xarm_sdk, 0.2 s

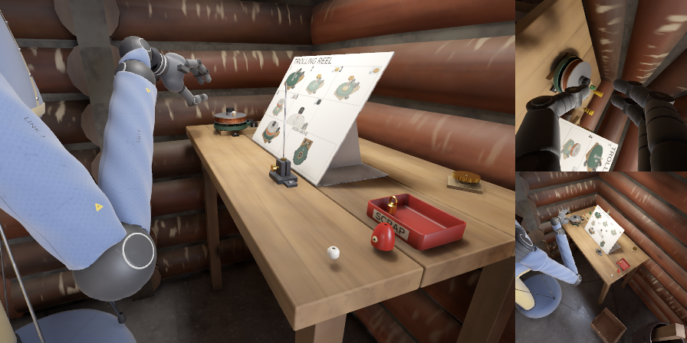R 609 179 1009, 74 55 -38, 17 40 90, 38, tips 0 -31 176, 15 29 178, -15 29 178. Base. Camera 404 -792 1083, 36 86 -36, 92 -38 0
arm.set_servo_cartesian([608.6, 178.9, 1009.3, 113.1, 11.8, 131.8])
arm.set_gripper_position(209)
arm.move_thumb(0.0, -30.6, 176.5)
arm.move_index(15.2, 29.4, 177.9)
arm.move_middle(-15.2, 29.4, 177.9)
base.move(0.0, 0.0, 0.0)

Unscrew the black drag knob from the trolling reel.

arm.set_servo_cartesian([628.8, 170.4, 1026.3, 109.9, 14.1, 131.1])
arm.set_gripper_position(212)
arm.move_thumb(0.0, -30.9, 176.5)
arm.move_index(15.2, 29.7, 178.0)
arm.move_middle(-15.2, 29.7, 178.0)
base.move(-0.2, -0.1, 0.0)
